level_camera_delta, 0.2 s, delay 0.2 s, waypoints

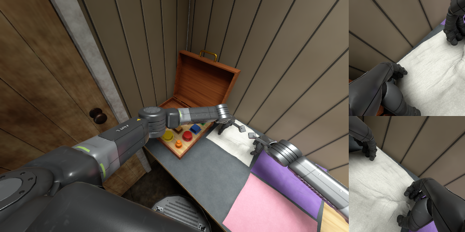R 412 594 295, -7 99 10, 61 -3 79, 48, tips 15 16 124, 21 79 125, 4 79 125, -12 80 122, -27 82 109. L 296 595 424, 1 100 1, -77 2 -64, 88, tips 14 5 124, 21 -98 125, 4 -98 125, -13 -99 121, -27 -97 106. Base. Head 18 48. Camera 1429, 0 75 66, 100 1 0

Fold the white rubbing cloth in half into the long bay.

R501504502500500499548t502468497i500519500m501523500r500518500l500516496 L500504500499502500499t501499501i500500501m500500500r500500500l499498499 B500500500 E501499
